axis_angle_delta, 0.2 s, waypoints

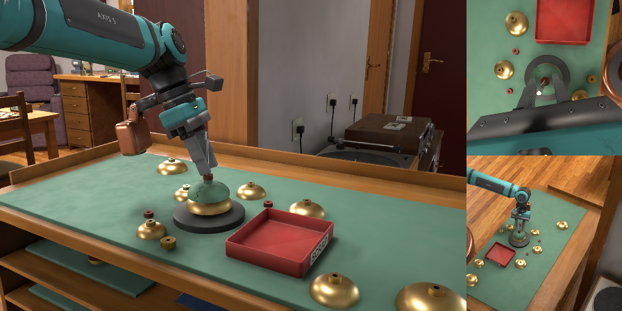R 734 35 117, 8 -38 -92, -98 -22 1, 32. Camera 137 -337 341, 85 45 -28, 47 -89 -1

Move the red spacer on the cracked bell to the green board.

position: 0.0 0.0 -1.1; rotation: 0.92 -0.37 0.13 0.2
